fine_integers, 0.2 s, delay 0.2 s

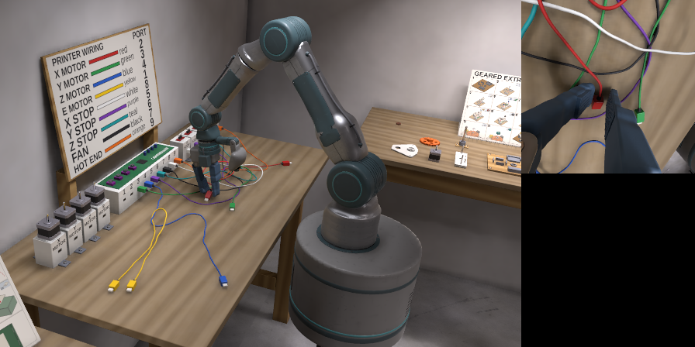R 484 -127 866, -16 1 -99, -98 9 16, 23. Base. Camera -115 1342 1701, 26 -86 -43, -94 -33 7
48377,-12738,86585,20384,-22322,-1810,2324,0,0,0

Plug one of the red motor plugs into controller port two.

48546,-13148,92967,20382,-22325,-1811,2324,-18,-2,-1
